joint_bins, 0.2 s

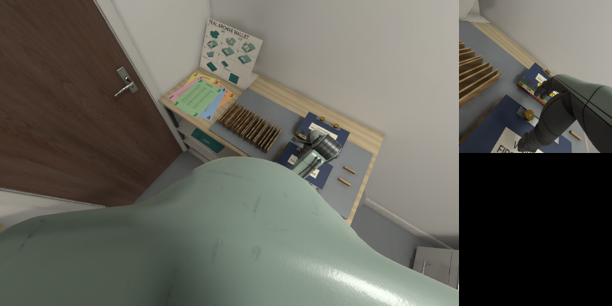R joints 40 10 114 10 -88 -13, 514 -296 919, 0 0 -100, 91 -41 0, 105, tips 20 -4 149, 30 118 150, 8 122 150, -13 48 80. Torso joints 669. Base. Camera 90 11 1627, 42 8 -90, 18 -98 0

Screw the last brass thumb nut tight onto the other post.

133 130 125 142 126 110 195 128 133 128 128 122 128 128 122 128 128 128 128 128 128 128 128
